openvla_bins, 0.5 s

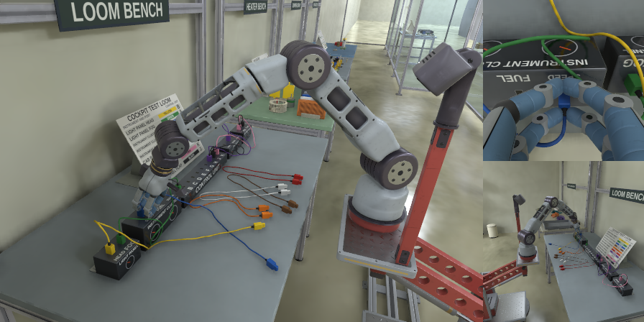R -277 136 977, -40 76 51, -33 40 -85, 0, tips 18 -6 146, 18 5 146, -18 10 147, -18 -8 147. Base. Camera 679, 4 -90 -44

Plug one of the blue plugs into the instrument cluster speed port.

128 126 127 128 128 128 24 128 115 131 128 146 134 128 146 134 128 110 134 128 128 128
